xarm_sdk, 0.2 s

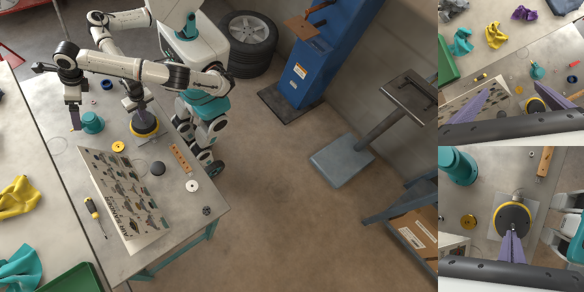R 353 55 106, 0 0 -100, -100 -9 0, 2. L 584 96 379, 25 -8 -97, -33 -94 0, 128. Base. Camera 526 801 1203, -32 -34 -88, -83 56 8
right.set_servo_cartesian([353.2, 55.2, 106.3, 179.8, -0.1, -84.8])
right.set_gripper_position(16)
left.set_servo_cartesian([583.6, 95.7, 379.4, -179.8, -15.1, -19.2])
left.set_gripper_position(850)
base.move(0.0, 0.0, 0.0)

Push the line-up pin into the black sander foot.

right.set_servo_cartesian([354.0, 55.7, 108.3, 180.0, 0.1, -84.8])
right.set_gripper_position(0)
left.set_servo_cartesian([584.2, 96.2, 379.1, -179.8, -15.1, -19.2])
